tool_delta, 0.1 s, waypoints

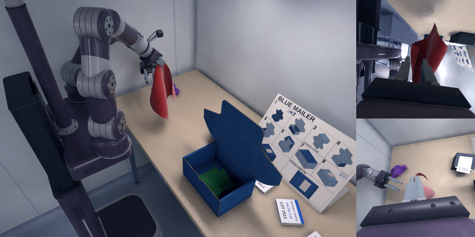R -92 573 1052, 42 74 51, 67 12 -73, 2. L -166 749 1177, 16 30 -94, 99 0 17, 30. Base. Camera 951, -2 66 75, 100 3 0

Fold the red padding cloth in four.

R500500500500500500499 L500499500499500500500 B500501500
